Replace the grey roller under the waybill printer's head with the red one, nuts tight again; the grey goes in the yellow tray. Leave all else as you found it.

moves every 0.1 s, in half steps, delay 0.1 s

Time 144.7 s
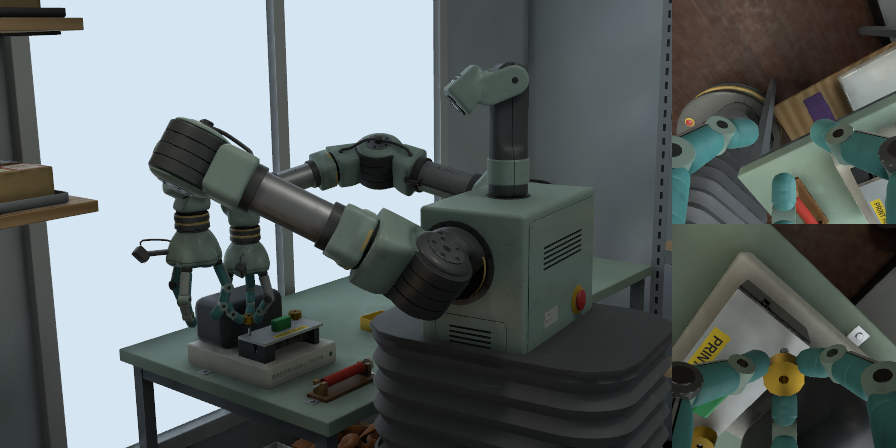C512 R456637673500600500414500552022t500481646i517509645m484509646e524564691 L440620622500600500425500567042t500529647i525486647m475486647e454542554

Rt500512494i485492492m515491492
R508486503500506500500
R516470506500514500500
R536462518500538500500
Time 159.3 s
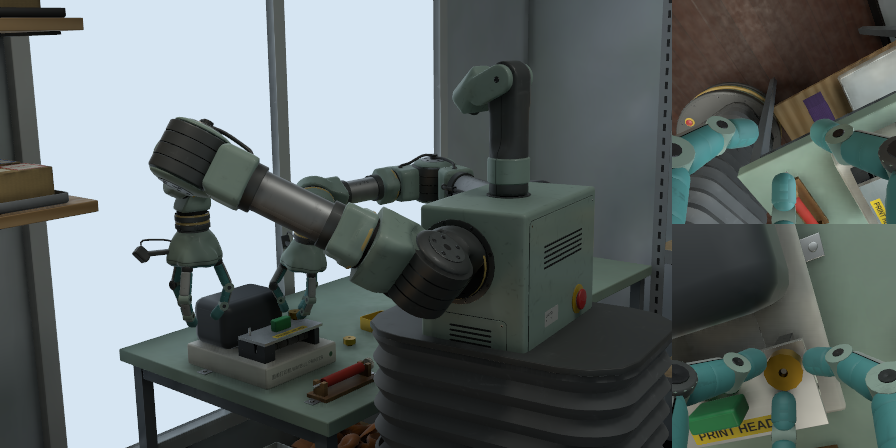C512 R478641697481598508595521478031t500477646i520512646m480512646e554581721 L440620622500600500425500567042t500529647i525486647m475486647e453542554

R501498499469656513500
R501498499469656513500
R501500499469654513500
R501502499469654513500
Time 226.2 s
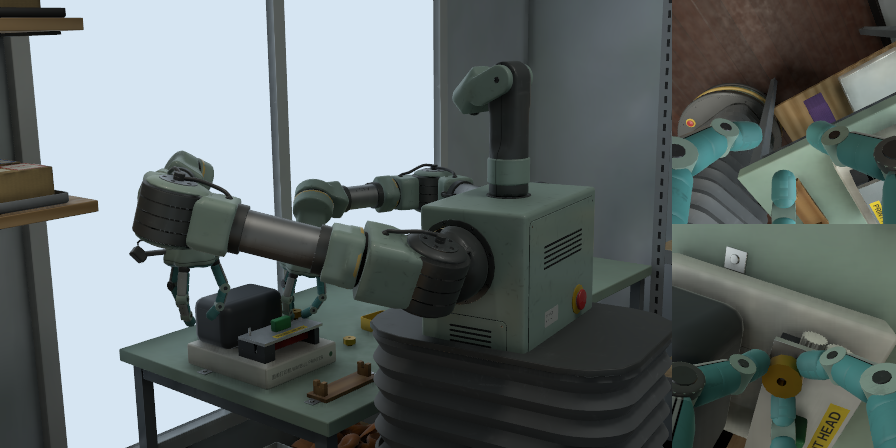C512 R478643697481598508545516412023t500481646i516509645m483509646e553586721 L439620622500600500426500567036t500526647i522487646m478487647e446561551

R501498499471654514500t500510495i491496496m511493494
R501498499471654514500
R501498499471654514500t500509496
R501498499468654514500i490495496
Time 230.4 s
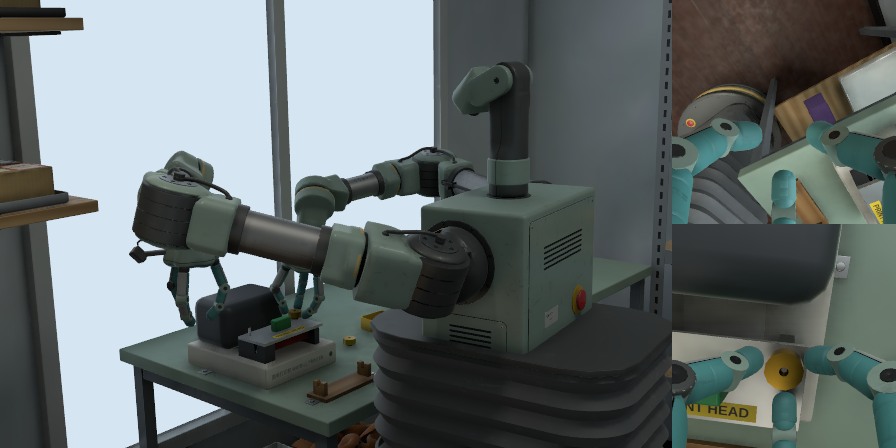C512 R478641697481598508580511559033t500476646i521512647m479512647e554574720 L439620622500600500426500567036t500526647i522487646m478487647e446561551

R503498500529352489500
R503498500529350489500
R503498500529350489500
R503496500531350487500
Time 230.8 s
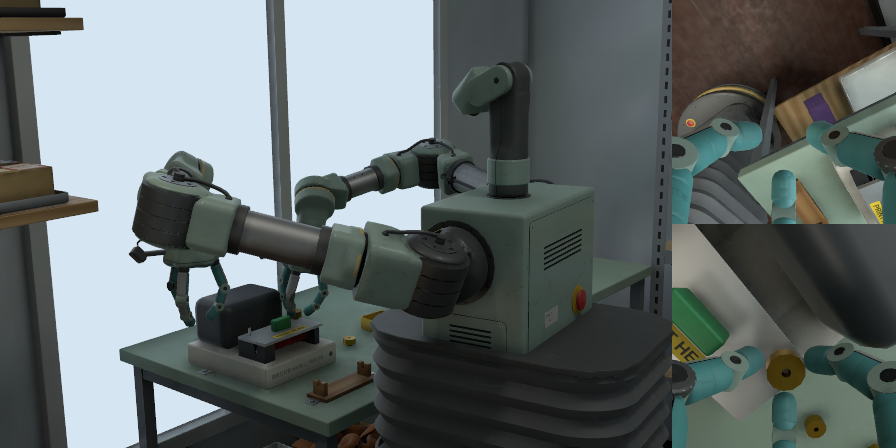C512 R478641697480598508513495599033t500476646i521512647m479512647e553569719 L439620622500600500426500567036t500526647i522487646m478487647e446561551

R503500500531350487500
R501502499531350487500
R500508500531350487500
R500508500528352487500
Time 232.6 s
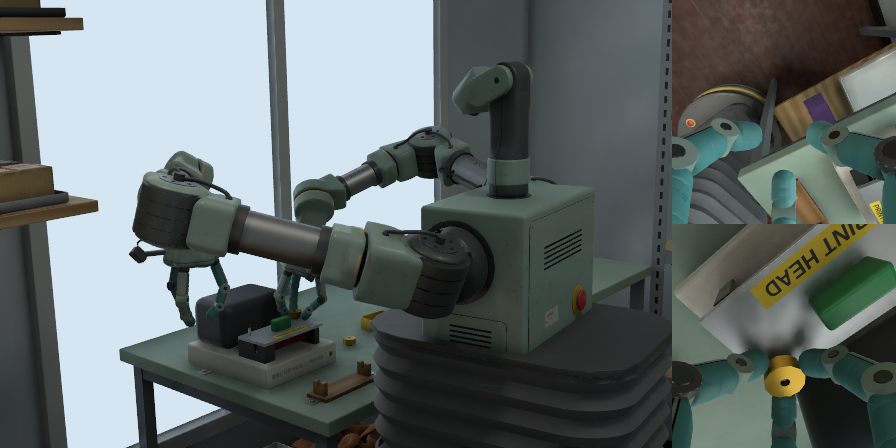C512 R478643697481598507408479532024t500480646i517510646m483510646e552564717 L439620622500600500426500567036t500526647i522487646m478487647e446561551

R503496497474636511500t500506498i491496496m508494496
R503496497472644513500t500504498i493498497m506495497
R501496499472648513500
R501496499471650514500t500505498i491497496m506494497
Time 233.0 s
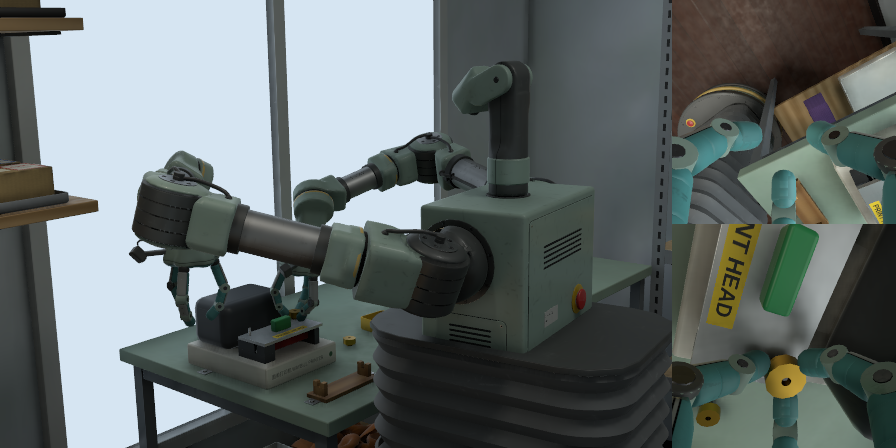C512 R478643697481598508447483583023t500481646i518509646m484511646e552567719 L439620622500600500426500567036t500526647i522487646m478487647e446561551

R501496499471650514500m505494497
R501498499471650514500t500504499i492497497
R503498497469650513500t500505498i491497496
R501498499469650513500
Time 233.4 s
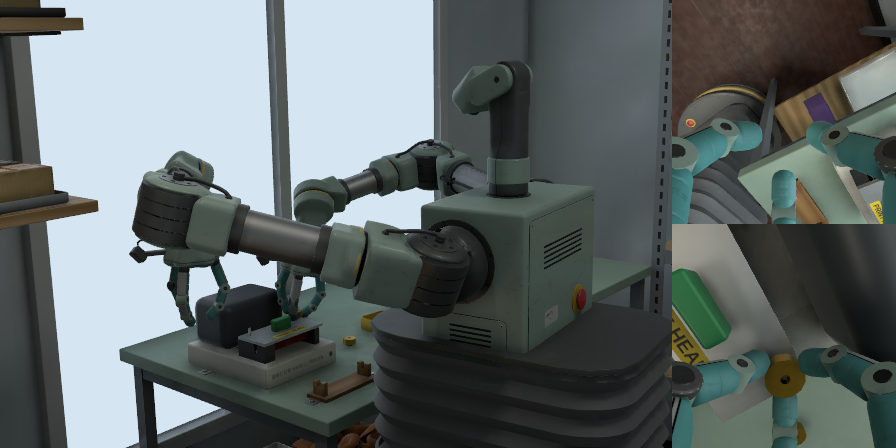C512 R478643697481598508534499594023t500480646i518509646m484510645e553573720 L439620622500600500426500567036t500526647i522487646m478487647e446561551

R501498499469650513500t500506497i490496495m506494497
R501498499471650514500t500507497i488495495m507493497
R501498499471650514500
R501498499471650514500i489496495
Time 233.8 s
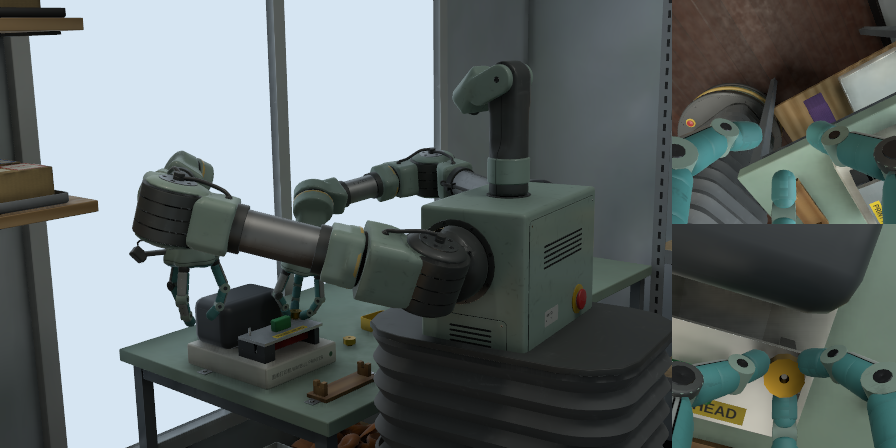C512 R478643697481598508587513548023t500480646i517509646m484510645e553576721 L439620622500600500426500567036t500526647i522487646m478487647e446561551

R501498499469650513500
R501498499469650513500t500508496
R501498499469650513500
R501498499472650513500
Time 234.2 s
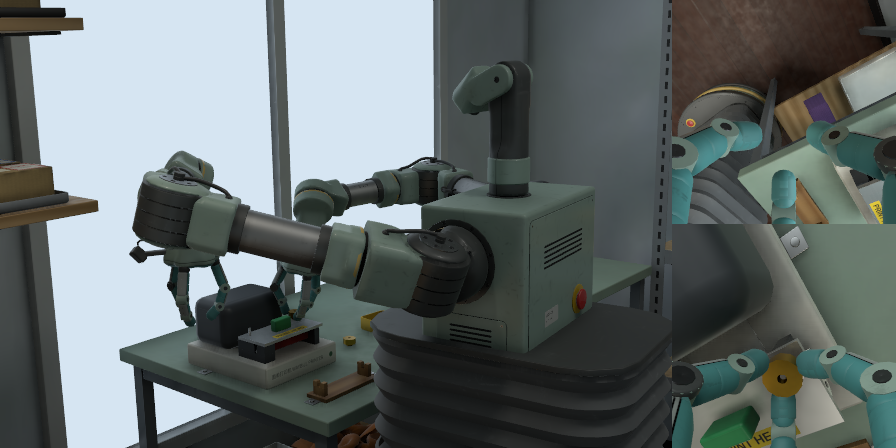C512 R478642697481598508589521458023t500480646i516509645m483509645e554583721 L439620622500600500426500567036t500526647i522487646m478487647e446561551

R501498499472648513500
R501498499472648513500e497548497
R501498499471650514500i492496497m510494495
R501498499471650514500
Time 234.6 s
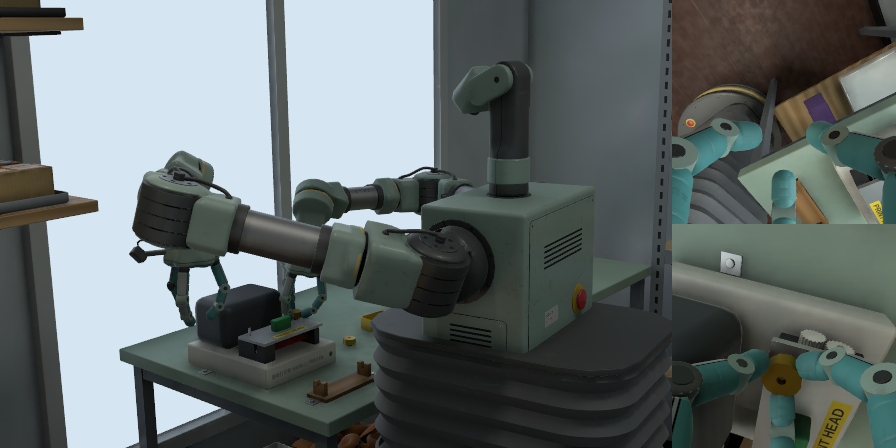C512 R478642697481598508530514405023t500480646i515509644m482509646e553590721 L439620622500600500426500567036t500526647i522487646m478487647e446561551

R501498499471650514500
R501498499469650513500
R501500499469650513500t500506497i494496497m509494495
R501500499469650513500t500505498i495497498m508495496e494534492
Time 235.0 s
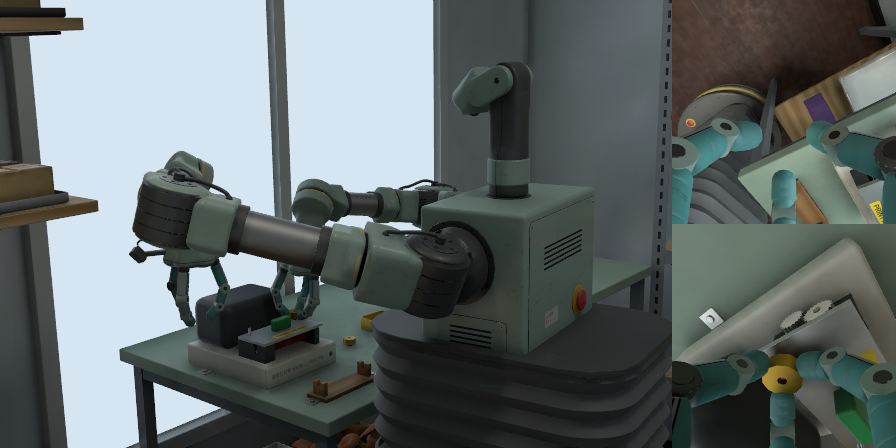C512 R478642697481598508451497413023t500481645i516509644m482509646e553597720 L439620622500600500426500567036t500526647i522487646m478487647e446561551

R501500499471650514500
R503498500472650513500m509494495
R501498499471648514500t500506498i492496497m510493495e492552485
R503498500476620511500t500505498i493496497m509493495e488556481
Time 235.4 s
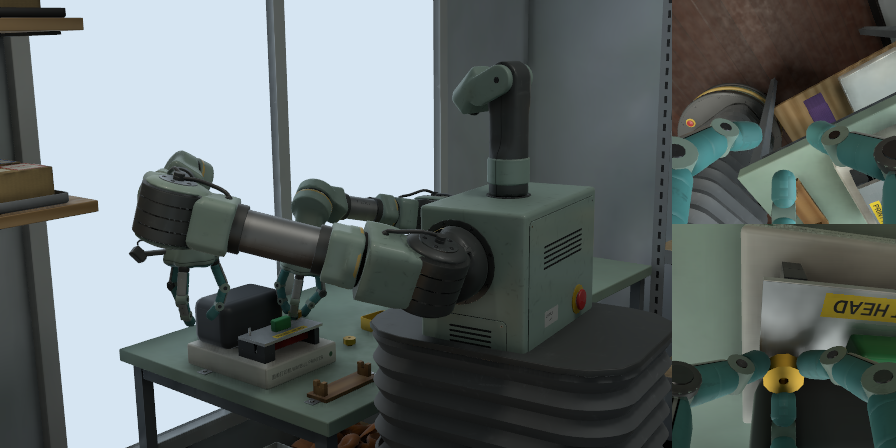C512 R478642697481598508407484467023t500481645i516509645m482510646e552600719 L439620622500600500426500567036t500526647i522487646m478487647e446561551

R503500500483578506500t500504499i494497498m507494496
R503500500492538503500t500505498i492496496m508493495
Rt500506498i490495495m509492494
Rm510492495
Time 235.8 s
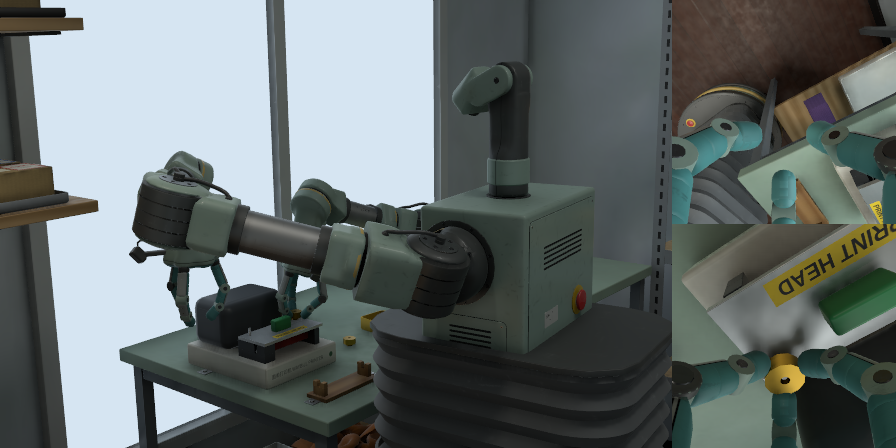C512 R478642697481598508404480520023t500481645i517510646m483510646e551607717 L439620622500600500426500567036t500526647i522487646m478487647e446561551

Rm510492495
Rm509492495
Rt500502499i495497498m505496498
Rt500499500i501500500m500500499
Rt500498500i501501500m499501500
Ri501501500m499501500
R504492498507472498500m499500500
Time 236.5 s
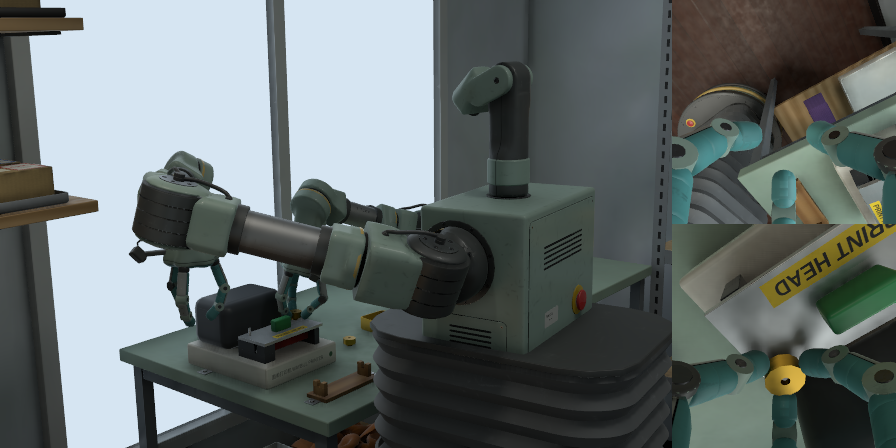C512 R478643697481598508405480522026t500480645i518510646m482511646e551607717 L439620622500600500426500567036t500526647i522487646m478487647e446561551

R504484498515428495500
R504482498524388492500
R504486498526364489500
R504492498528356487500
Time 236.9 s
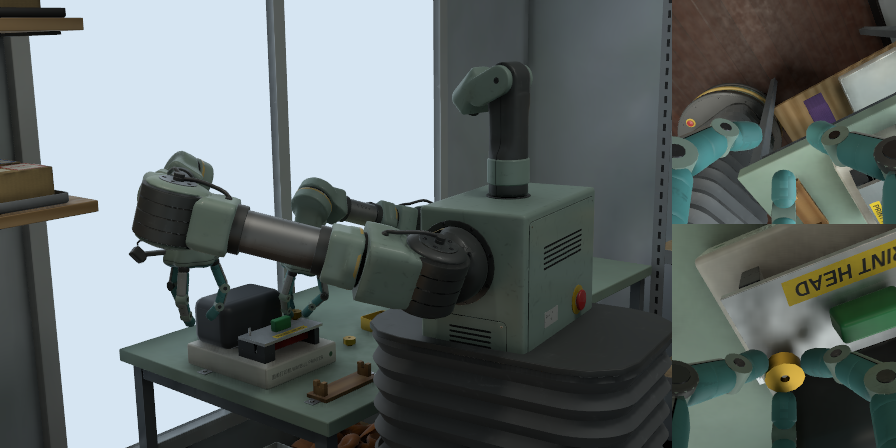C512 R478641697481598508403482483027t500479645i519511646m481511646e552602719 L439620622500600500426500567036t500526647i522487646m478487647e446561551

R503494500528352487500t500499501i501500500m499501500
R501496499529352489500t500498501i502501500
R501496499529352489500t500497501m498501500
R503498500529352489500i502501501
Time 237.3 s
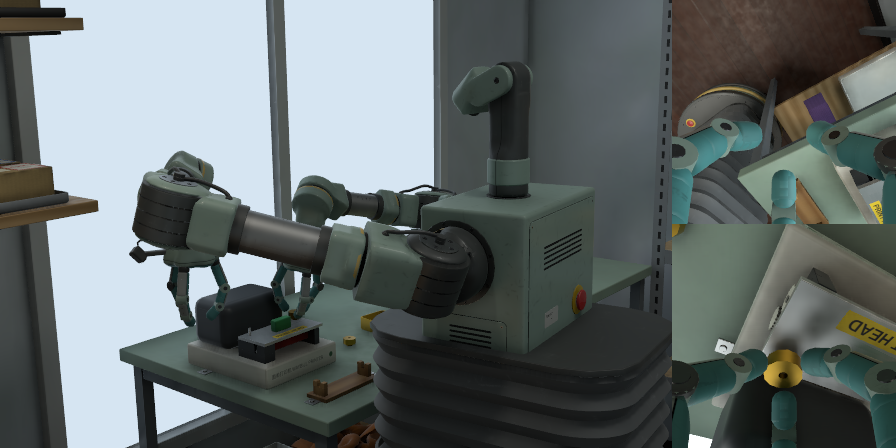C512 R478641697481598508436494423029t500478645i519511646m480512646e553596720 L439620622500600500426500567036t500526647i522487646m478487647e446561551

R503498500531352487500t500498501
R503498500531350487500
R503496500531350487500
R503496500528350487500
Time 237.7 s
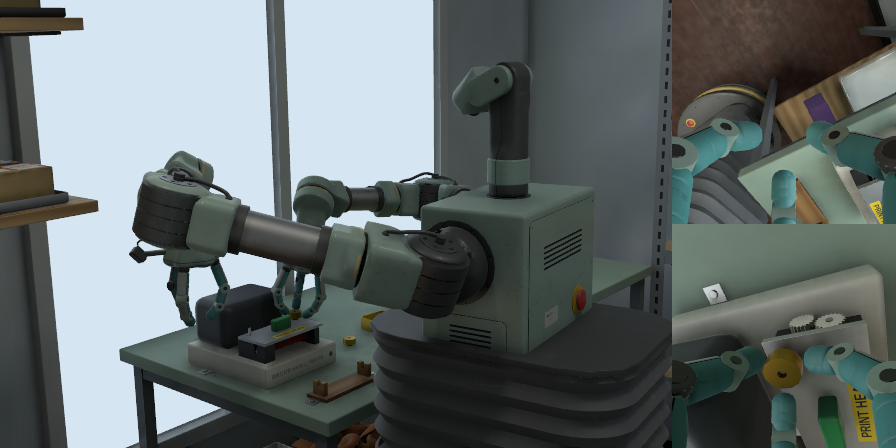C512 R478641697480598508511511401033t500476646i521512647m479512646e553589721 L439620622500600500426500567036t500526647i522487646m478487647e446561551

R503496500528352487500
R501498499529352489500
R501498499529350489500
R503498497531350487500
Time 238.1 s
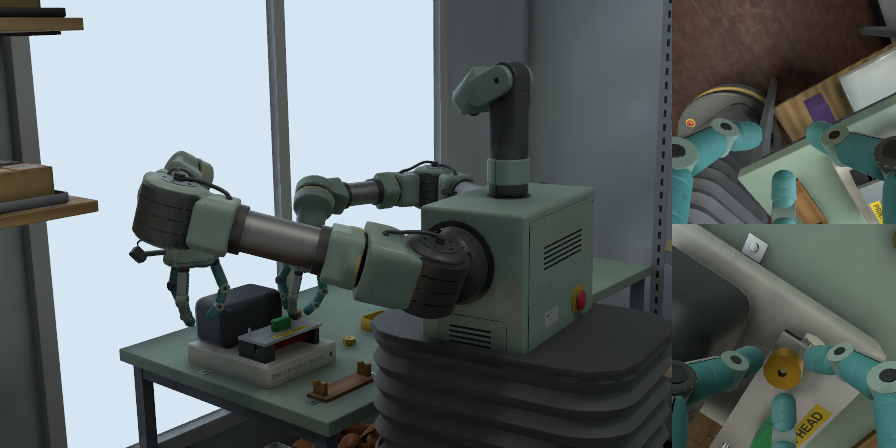C512 R478641697481598508579520443033t500476647i521512647m479512646e554583721 L439620622500600500426500567036t500526647i522487646m478487647e446561551

R503496500531350487500
R503496500531352487500
R503498500529352489500
R503498500529350489500
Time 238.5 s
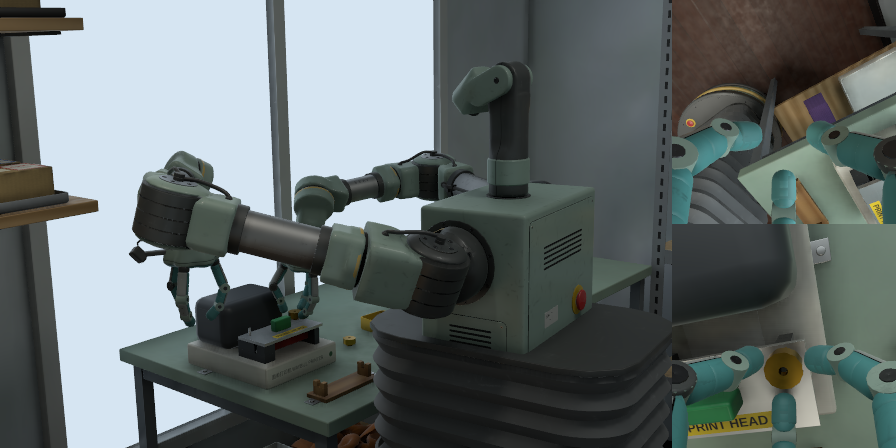C512 R478641697481598508596517521033t500476647i521512647m479512646e554577721 L439620622500600500426500567036t500526647i522487646m478487647e446561551

R503498500529350489500
R503496500531350487500
R501496499531350487500
R501496499531350487500
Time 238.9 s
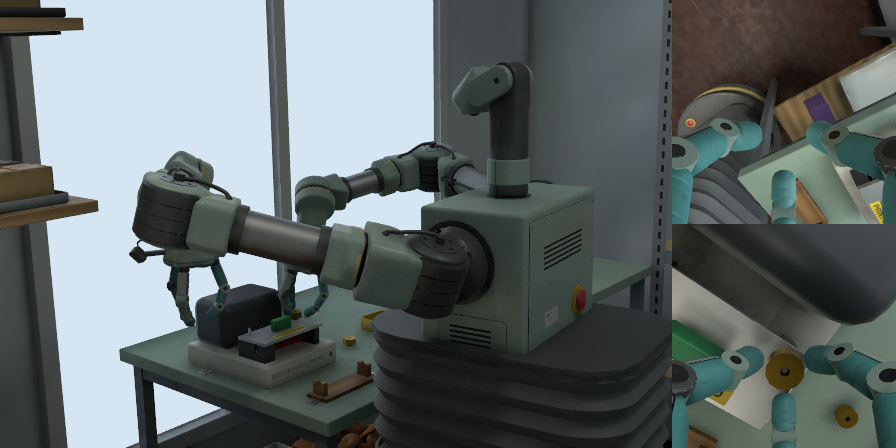C512 R478641697480598508551503586033t500476647i521512647m479512646e554572720 L439620622500600500426500567036t500526647i522487646m478487647e446561551

R501498499529352489500
R503500500528352487500
R503504500529352486500
R500506500531350487500
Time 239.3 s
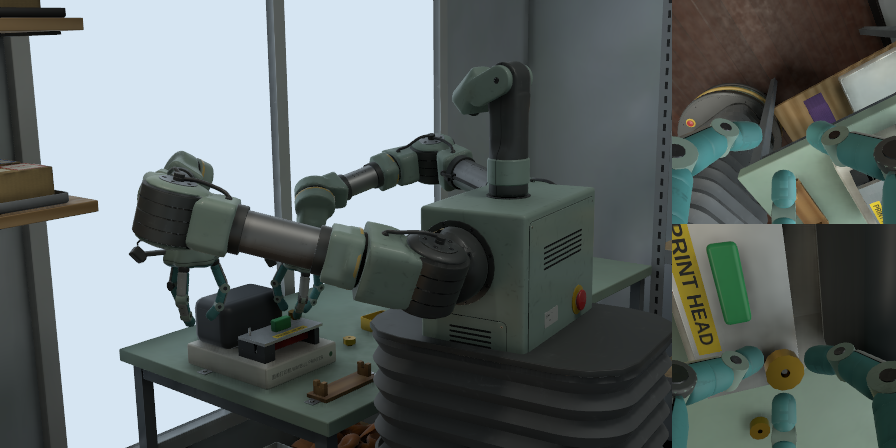C512 R478641697480598508473487595033t500476647i521512647m479512646e553567719 L439620622500600500426500567036t500526647i522487646m478487647e446561551

R500508500531350487500
R500506500525378490500
R500504500514422494500
hold
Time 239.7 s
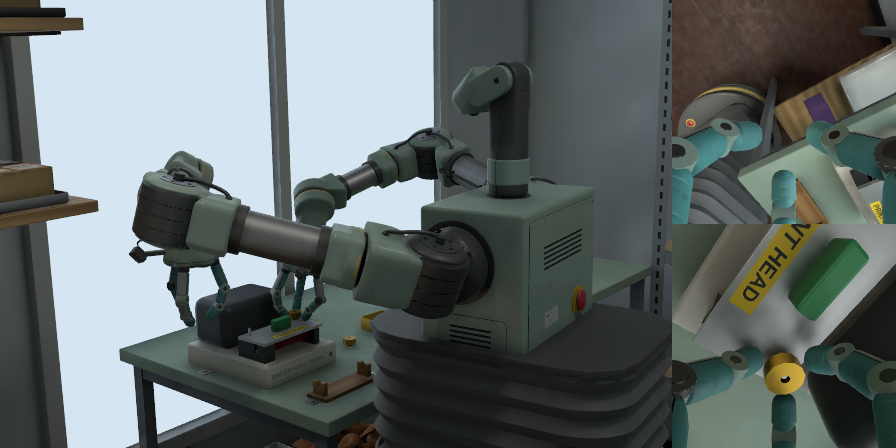C512 R478642697481598508411479540033t500476647i521512647m479512646e552564717 L439620622500600500426500567036t500526647i522487646m478487647e446561551

R503500500
hold
hold
Ri499499500
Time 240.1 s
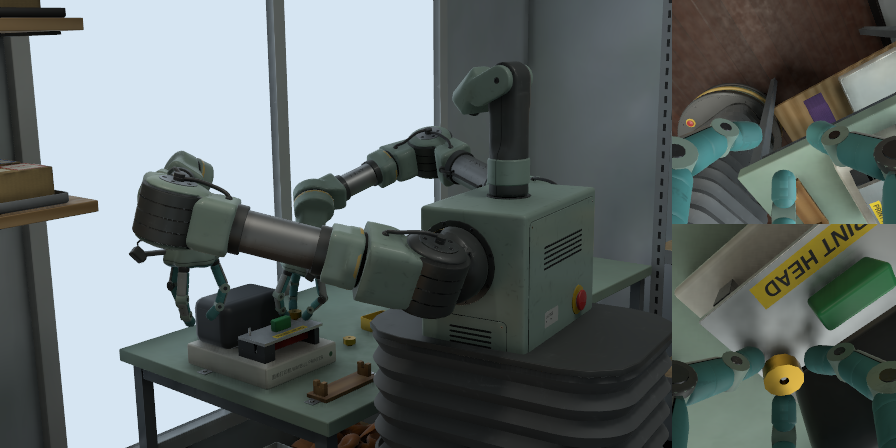C512 R478642697481598507407479530032t500477646i521512647m479512646e552564717 L439620622500600500426500567036t500526647i522487646m478487647e446561551

Rt500504501i495497500m503498501
hold
Rt500504500m504498500
Rt500502499i496498499m503498499
R500498500494530503500t500506497i492495496m508496496
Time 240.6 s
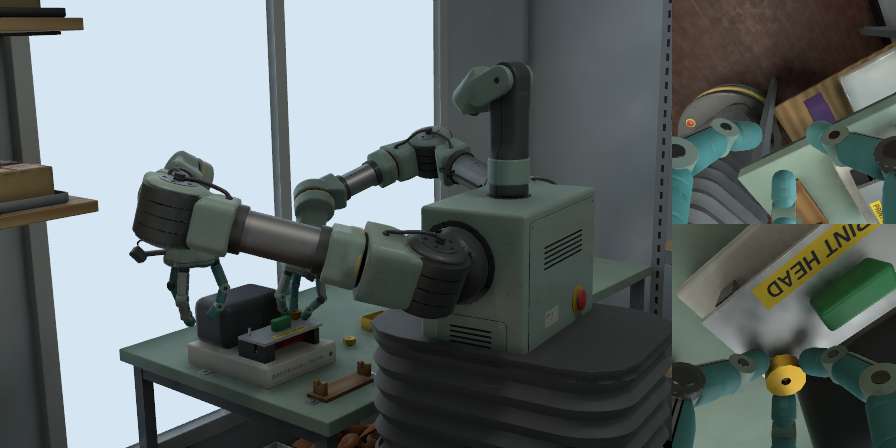C512 R478642697481598507407479530025t500480647i518510647m481511647e552564717 L439620622500600500426500567036t500526647i522487646m478487647e446561551

R501498499486576506500t500509496i488493493m511493494
R501498499478618510500i488493493m511493494
R503498500472642513500t500509496i487494494
R503496500471652514500
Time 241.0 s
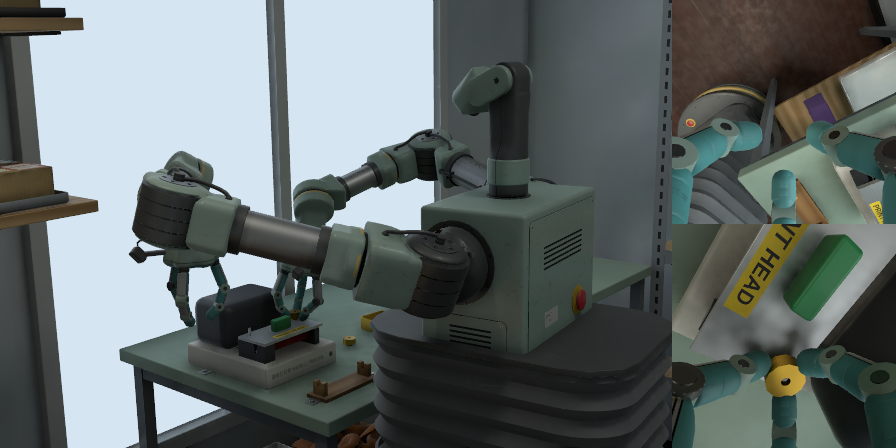C512 R478643697481598508434481572023t500481646i517509646m483510646e552566718 L439620622500600500426500567036t500526647i522487646m478487647e446561551

R503496500469656513500e502538510
R503496500469658513500m509494496
R503496500468658514500
R503496500470658516500
